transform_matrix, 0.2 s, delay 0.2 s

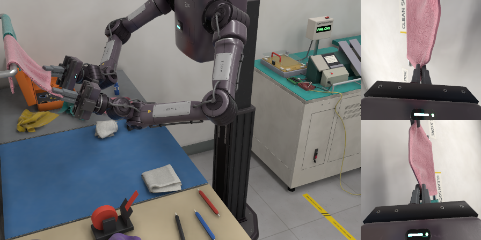R 655 29 1223, 81 42 41, -46 0 89, 4. L 655 216 1223, 89 0 46, 46 0 -89, 3. Base. Camera 754 1335 1744, -35 -79 -50, -91 41 -1
right matrix: -0.375 -0.455 0.808 0.655 0.908 -0.003 0.420 0.029 -0.189 0.890 0.414 1.223; gripper: 0.004
left matrix: 0.004 0.459 0.888 0.655 -1.000 0.000 0.005 0.216 0.002 -0.888 0.459 1.223; gripper: 0.003
base: 0.000 0.000 0.000

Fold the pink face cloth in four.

right matrix: -0.413 -0.183 0.892 0.597 0.908 0.000 0.420 0.028 -0.076 0.983 0.166 1.209; gripper: 0.000
left matrix: 0.005 0.185 0.983 0.597 -1.000 0.001 0.005 0.217 0.000 -0.983 0.185 1.208; gripper: 0.000
